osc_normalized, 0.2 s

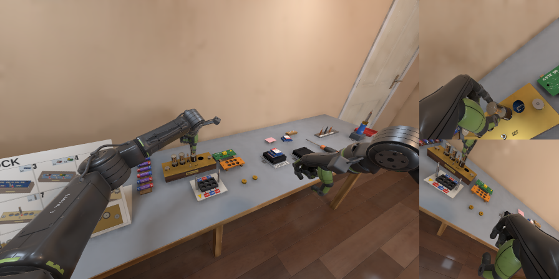R 481 -197 977, -1 -1 -100, 86 51 -1, 17, tips 17 24 106, 17 70 108, 6 44 74, -10 41 66, -22 39 60. L 682 227 914, 1 1 -100, -83 -55 -2, 13, tips 16 -26 124, 16 -64 126, 6 -45 62, -10 -43 56, -22 -42 51. Base. Camera 111 18 1328, 84 18 -52, 21 -98 0

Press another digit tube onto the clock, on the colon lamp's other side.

[0.000, 0.000, 0.000, 0.000, 0.000, 0.000, 0.63, 0.000, 0.000, 0.000, 0.000, 0.000, 0.000, 0.000, 0.000, 0.000, 0.000, 0.000, 0.000, 0.000, 0.000, 0.000, 0.003, 0.001, -0.023, 0.000, 0.000, 0.000, 1.00, 0.000, 0.000, 0.000, 0.000, 0.000, 0.000, 0.000, 0.000, 0.000, 0.000, 0.000, 0.000, 0.000, 0.000, 0.000, 0.000, 0.000, 0.000]
